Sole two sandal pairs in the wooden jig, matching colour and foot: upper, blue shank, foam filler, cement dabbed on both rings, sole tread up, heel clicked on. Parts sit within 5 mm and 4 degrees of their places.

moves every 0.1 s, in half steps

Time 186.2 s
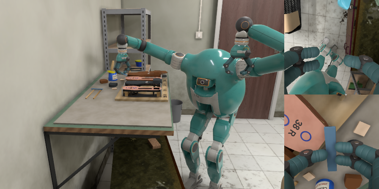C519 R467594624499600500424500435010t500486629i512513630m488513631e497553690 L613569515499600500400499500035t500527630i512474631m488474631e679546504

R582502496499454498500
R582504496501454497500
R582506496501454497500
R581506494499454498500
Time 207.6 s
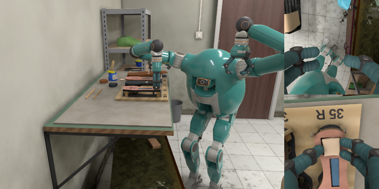C519 R520598564500600500492500400026t500478645i512521646m488521646e488556630 L613569515499600500400499500035t500527630i512474631m488474631e679547503

hold
Rt500499500
R500498500t500497500i500503500m500503500
Rt500494500i500505500m500505500
R500498500i500505500m500506500
R498490501t500496500
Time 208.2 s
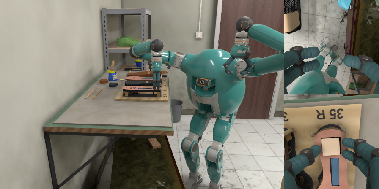C519 R520597565500600500492500400036t500473645i512526647m488526646e488556630 L613569515499600500400499500035t500527630i512474631m488474631e679547503

R496480505i500502500
R480470518
R462468534
R440478553
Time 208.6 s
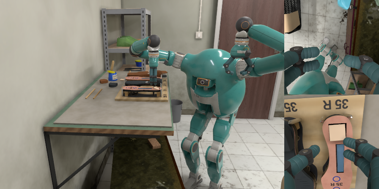C519 R514591570500600500492500400039t500471645i512527647m488528646e487554635 L613569515499600500400499500035t500527630i512474631m488474631e679547503

R426492565
R428498564
R438498554500498500500
R457498537
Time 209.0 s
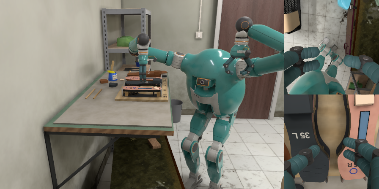C519 R499590583501600500493500400039t500471645i512527647m488528646e485555651 L613569515499600500400499500035t500527630i512474631m488474631e679547504

R474500523
R489500508
R496500502
hold
hold
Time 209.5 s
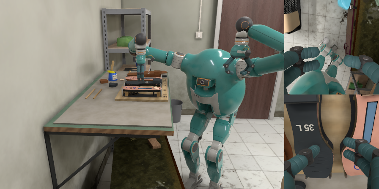C519 R497590584500600500493500400039t500471645i512527647m488528646e485556655 L613569515499600500400499500035t500527630i512474631m488474631e679547503

B500500495
B500500482
B500500465
B500500450
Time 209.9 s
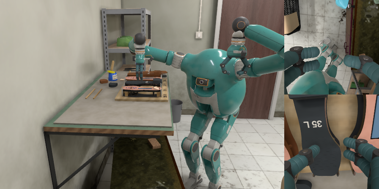C519 R495590591500600500488500401039t500471645i512527647m488528646e487556662 L607569516499600500400499506035t500527630i512474631m488474631e672547501

B500500441
B500500439
B500500444
B500500457
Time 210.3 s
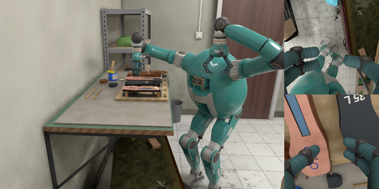C519 R490590614500600500470500405039t500471645i512527647m488528646e495556686 L587569520499600501403499523035t500527630i512474631m488474631e649547494

B500500474
hold
hold
hold
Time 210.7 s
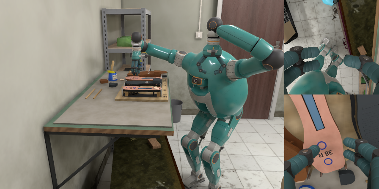C519 R489590621500600500466500406039t500471645i512527647m488528646e498556691 L582569522499600501404499528035t500527630i512474631m488474631e643547493

hold
hold
R493500513
R483498527
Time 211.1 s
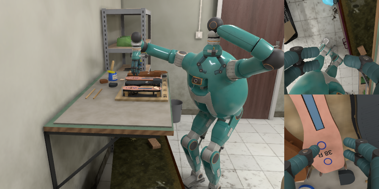C519 R489590621500600500466500406039t500471645i512527647m488528646e498556692 L583569522499600501404499528035t500527630i512474631m488474631e643547493

R467498552
R453498573
R447498586500498500500
R442498591
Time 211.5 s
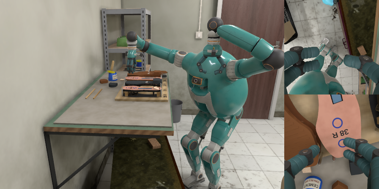C519 R480590636501600500466500406039t500471645i512527647m488528646e503556703 L583569522499600501404499528035t500527630i512474631m488474631e643547493

R441498592
R442506591
R447528586
R451550577501498502500
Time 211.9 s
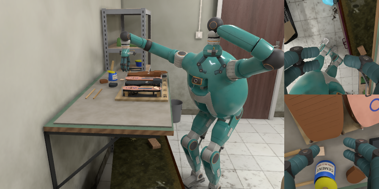C519 R467592655501600499467500406039t500471645i512527647m488528646e509556713 L583569522499600501404499528035t500527630i512474631m488474631e643547493

R457566564
R467568552
R479554537
R486534521
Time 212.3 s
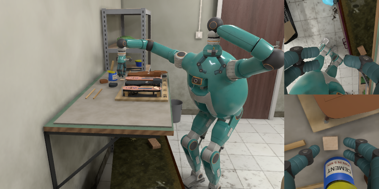C519 R460606667500600500468500405039t500471645i512527647m488528646e514556719 L583569522499600501404499528035t500527630i512474631m488474631e643547493

R493516508
hold
hold
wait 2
R499510498
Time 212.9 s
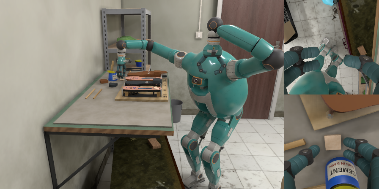C519 R459608668500600500468500405039t500471645i512527647m488528646e514556719 L583569522499600501404499528035t500527630i512474631m488474631e643547493

R498520496502498499500
R498524496
R499522498
R501514502
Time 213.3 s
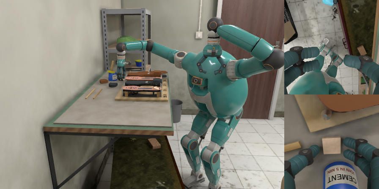C519 R458612668500600501468501405039t500471645i512527647m488528646e513557719 L582569522499600501404499528035t500527630i512474631m488474631e643547493

hold
R500500500
hold
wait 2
R502500499497502499500t500505500i500495500m500496500
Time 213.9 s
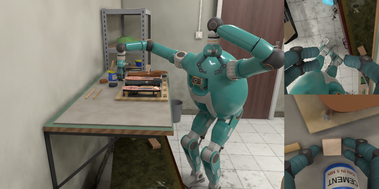C519 R458613668500600500468500405039t500471645i512527647m488528646e513557719 L583569522499600501404499528035t500527630i512474631m488474631e643547493

hold
R500502500t500505500i500495500m500496500
Rt500501500i500499500m500500501
Rt500501500i500499500m500499500
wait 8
R500498500i500499500
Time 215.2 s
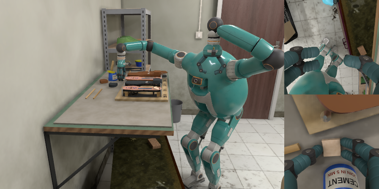C519 R459613668501600499468500405029t500477645i512522647m488523646e513557719 L583569522499600501404499528035t500527630i512474631m488474631e643547493

R500486500
R502468499
R508442493t500501500
R518420488500498500500
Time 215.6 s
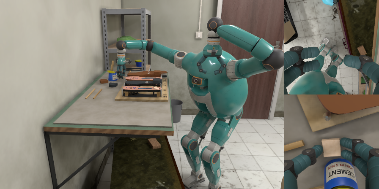C519 R459606667501600499468499405029t500477645i512522647m488523646e513556719 L583569522499600501404499528035t500527630i512474631m488474631e643547493

R533412477500496500500
R548420467500494500500m500499500
R564450454502494499500i500499500
R579480444502492499500e500490496
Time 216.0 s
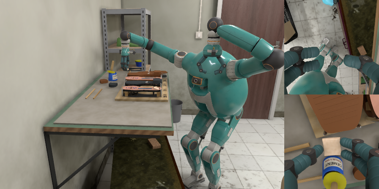C519 R469590660500600500471500404028t500477645i512522647m488523646e513555717 L583569522499600501404499528035t500527630i512474631m488474631e643547493

R586498440499490498500
R587502439499490498500t500501500
R587504439499490498500
R587504439499490498500
